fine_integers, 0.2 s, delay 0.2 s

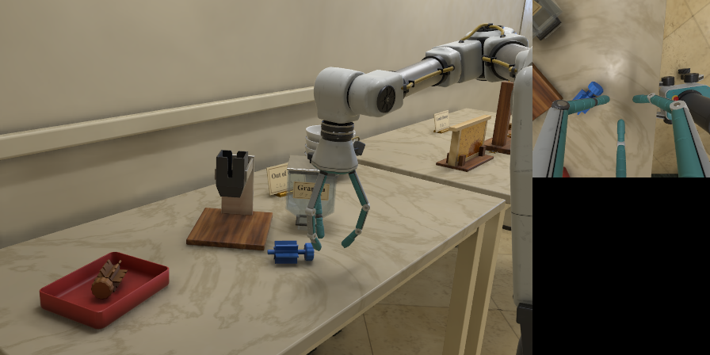R 432 -226 76, 0 0 -100, -78 62 0, 52, tips 0 -32 200, 28 16 199, -28 16 199. Base. Camera -4 729 526, 50 -81 -30, -85 -53 4
43240,-22569,7593,-13674,28226,-1,5156,0,-3221,19956,2779,1579,19925,-2818,1592,19925,0,0,0

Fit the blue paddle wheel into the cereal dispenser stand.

47249,-26004,6632,-16916,26479,-56,5161,0,-3259,19947,2706,1595,19912,-2894,1662,19966,0,-3,1
